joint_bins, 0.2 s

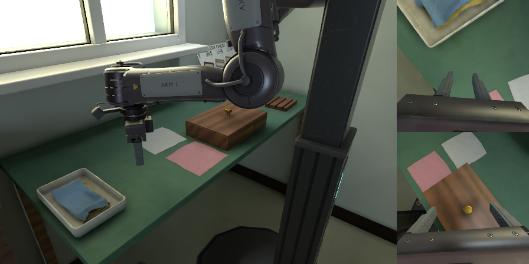R joints 11 80 -69 130 -17 -26 48, 274 -181 183, 27 38 -88, 82 -57 0, 110. L joints -20 6 14 103 -65 -79 103, 302 270 95, -1 1 -100, 76 -64 -2, 39. Torso joints 890. Base. Camera -196 668 482, 53 -72 -45, -81 -59 0

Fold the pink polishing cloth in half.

128 128 128 128 128 128 128 255 124 137 101 134 138 129 126 89 128 128 128 128
